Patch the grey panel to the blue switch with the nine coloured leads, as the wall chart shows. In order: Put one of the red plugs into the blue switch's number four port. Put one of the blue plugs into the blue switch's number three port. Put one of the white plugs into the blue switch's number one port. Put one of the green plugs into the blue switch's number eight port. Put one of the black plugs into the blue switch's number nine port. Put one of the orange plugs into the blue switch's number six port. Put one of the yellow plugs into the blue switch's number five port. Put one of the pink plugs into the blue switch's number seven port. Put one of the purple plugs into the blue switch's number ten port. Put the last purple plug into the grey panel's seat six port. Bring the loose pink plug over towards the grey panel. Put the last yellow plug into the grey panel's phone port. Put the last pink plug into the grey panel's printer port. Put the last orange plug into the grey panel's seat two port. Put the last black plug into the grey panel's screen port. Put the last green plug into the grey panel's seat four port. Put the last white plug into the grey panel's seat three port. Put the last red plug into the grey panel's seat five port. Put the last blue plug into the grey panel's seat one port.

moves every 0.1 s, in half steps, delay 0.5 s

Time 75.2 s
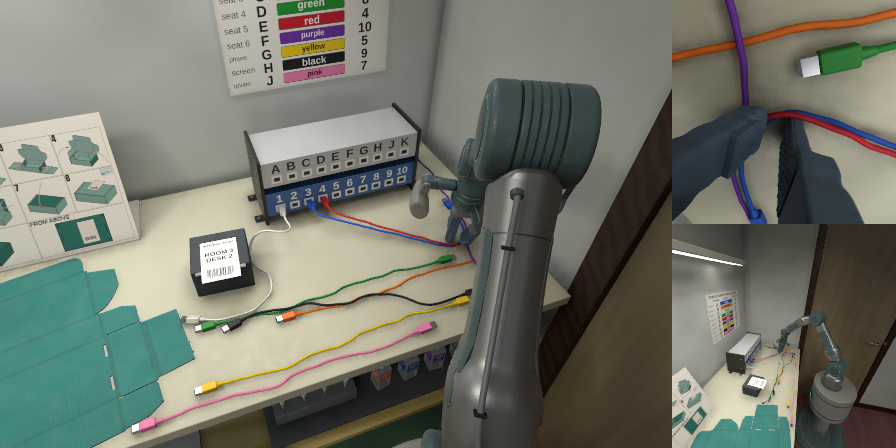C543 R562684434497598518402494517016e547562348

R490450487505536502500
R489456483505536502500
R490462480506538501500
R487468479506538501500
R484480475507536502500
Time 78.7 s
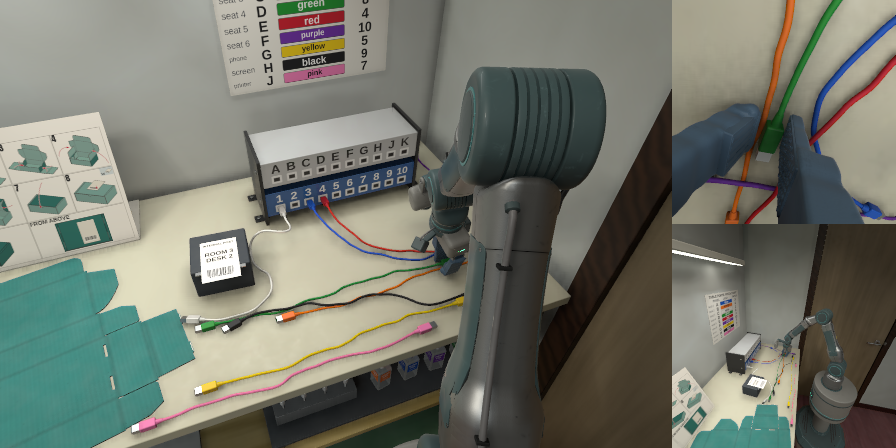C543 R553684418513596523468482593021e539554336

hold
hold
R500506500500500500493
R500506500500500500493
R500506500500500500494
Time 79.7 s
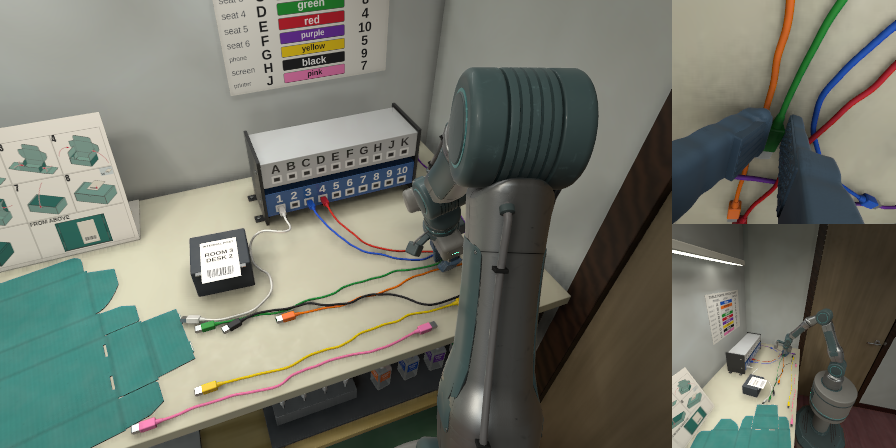C543 R553683418520594526468481593012e537553336

R499464498
R499482498
R501494498
hold
hold
hold
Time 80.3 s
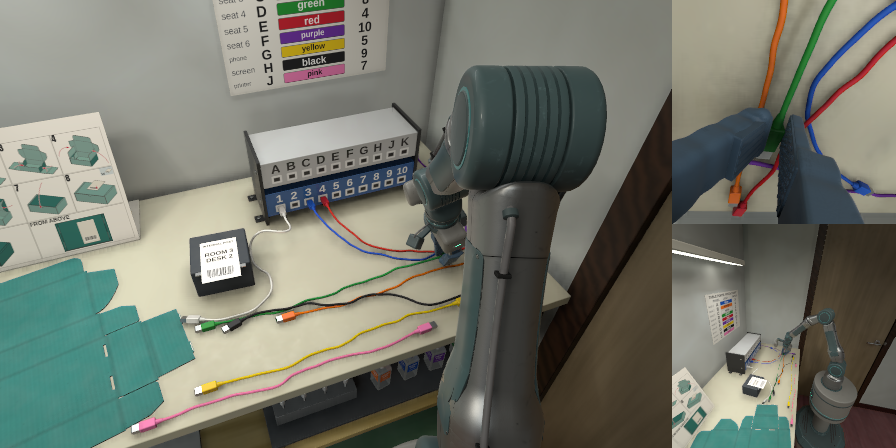C543 R553678418520594526468481593012e536552332

R495492503500494500500
R491484508500486500500
R487472517502476501500
R482464521502470501500
R479462526502464501500
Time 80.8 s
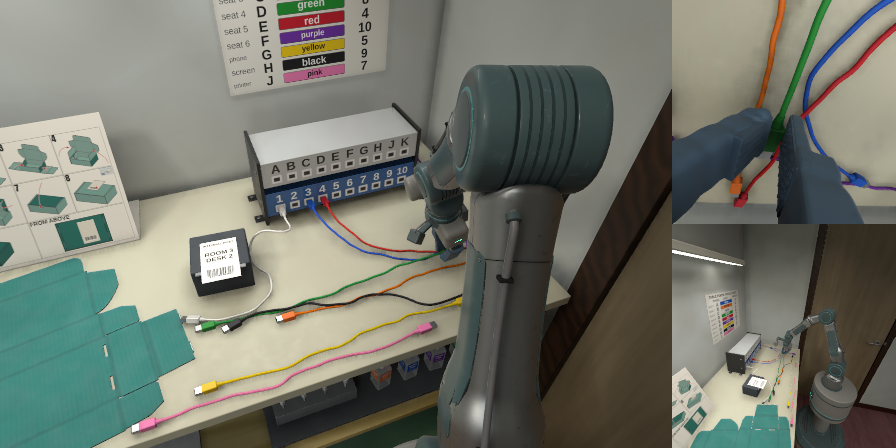C543 R553675418520594526468481593012e536551331

R478464527502462501500
R477466529502462501500
R476470530502462501500
R476474532502462501500
R475478532502462501500
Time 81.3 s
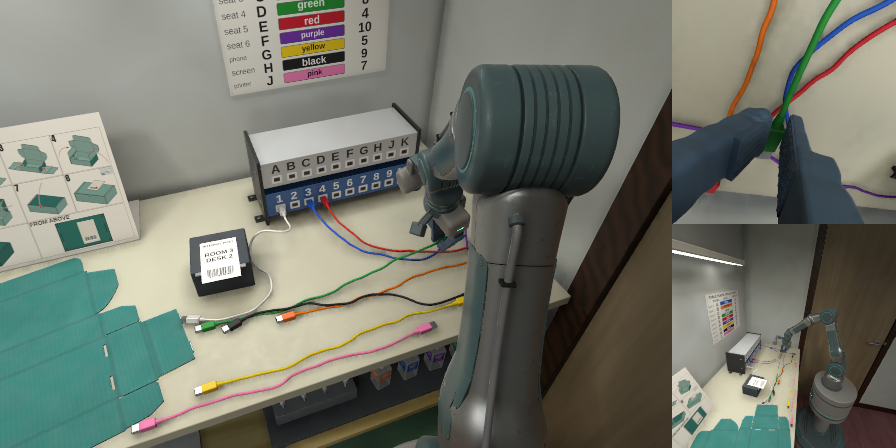C543 R550670422514594530451481585012e536550329

R473480533503462503500
R474484534503462503500
R473488533501462502500
R471494536501462502500
R469496538501462502500
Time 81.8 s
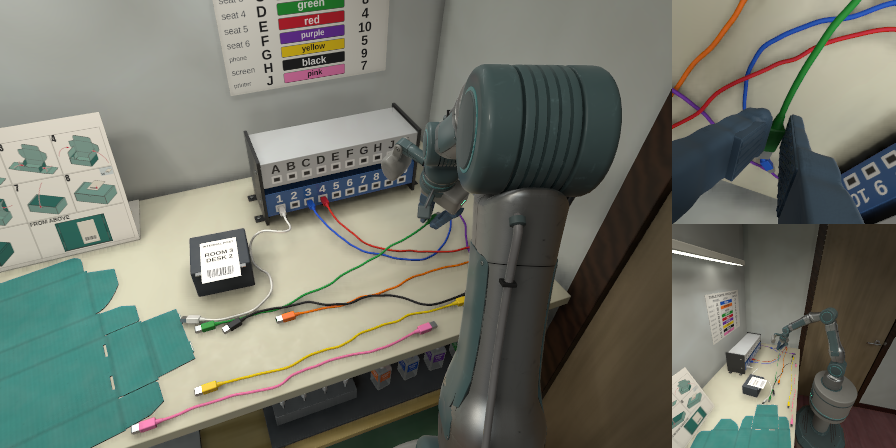C543 R544663431502594534425479563012e537550329

R469502537501460502500
R469506536501460502500
R471510536501462502500
R473512535500462502500
R473516533502462502500
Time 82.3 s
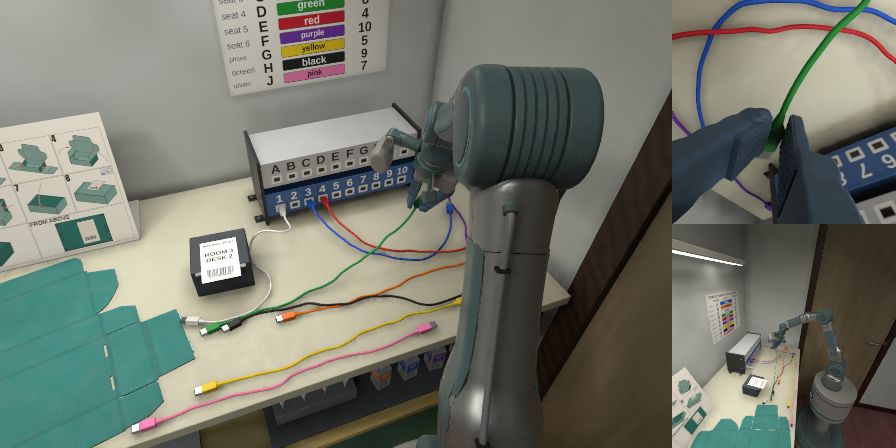C543 R537660441489594533408478533012e538553335

R475520532502462504500
R477522532500464502500
R478526531500464502500
R479528528502464502500
R481526525502468502500
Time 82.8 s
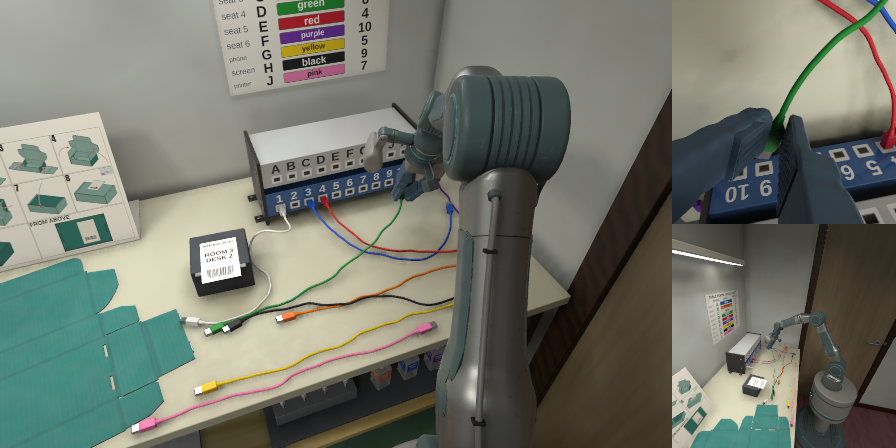C543 R529663451477594526403476499012e538560347

R484522523500474500500
R487516521500484500500
R491510520
R494502510
hold
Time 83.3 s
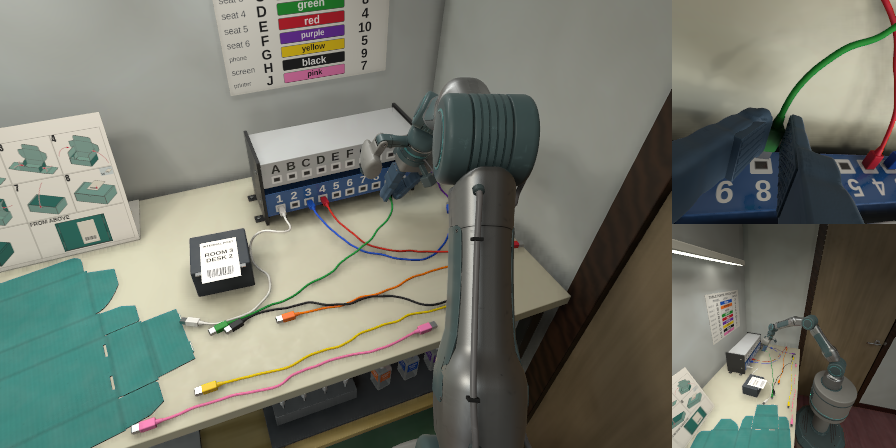C543 R523670459467593517409474467012e539571360

hold
hold
R496496505502500505500
R494496510503502510500
R494496510
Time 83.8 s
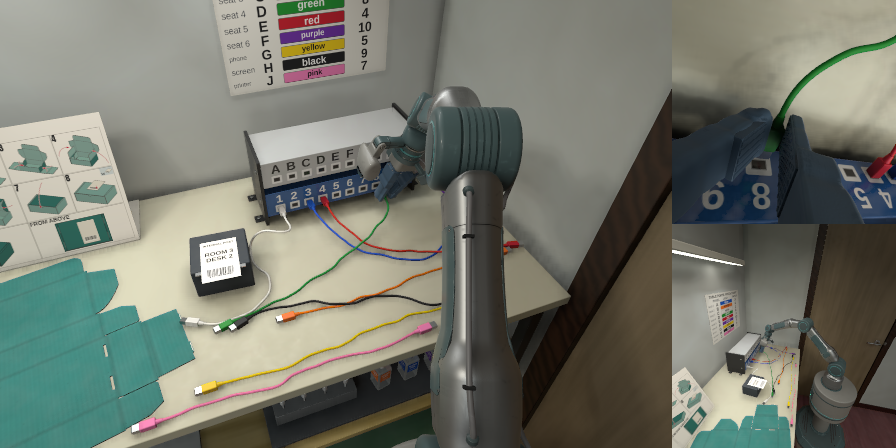C543 R521674464465593513413474458012e539578367

R495496509501502503500
R495496509
R495498507
hold
R497498503
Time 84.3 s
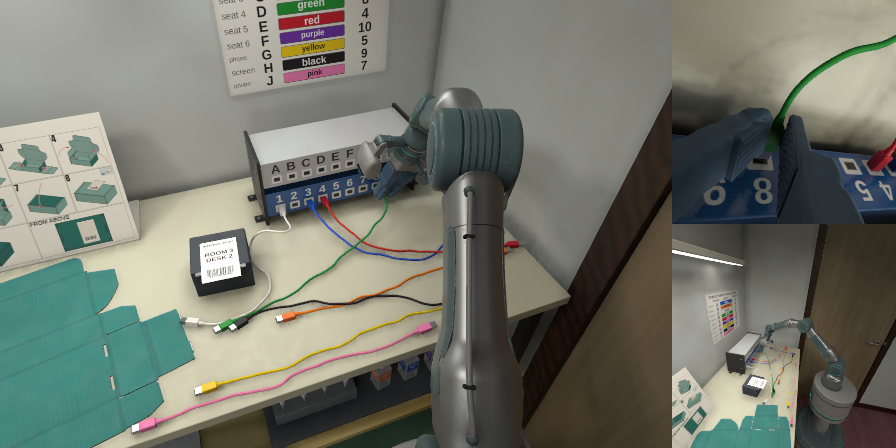C543 R520674466462591515414471459012e539579367

hold
hold
R495498509
R492498516504500501500
R489498524
R489498524
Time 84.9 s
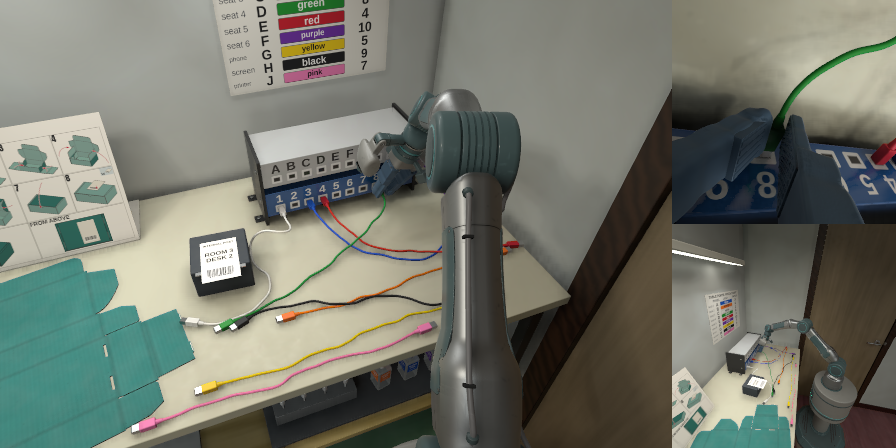C543 R519674467461591515414470459012e539581369

R489498524506502500500
R493500514
R494500511504500499500
R496500505
R498498499
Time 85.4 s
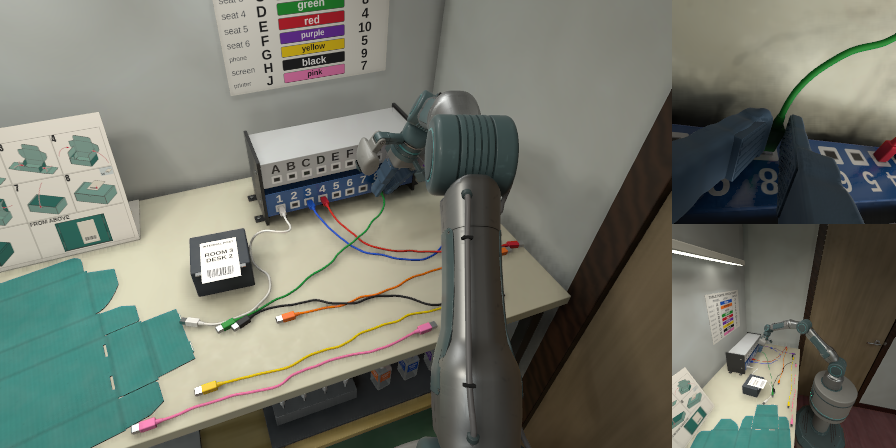C543 R519674469461591515414470459012e539583370

R499498496502500501500
hold
hold
R498498495500500500510
R498498495500500500504
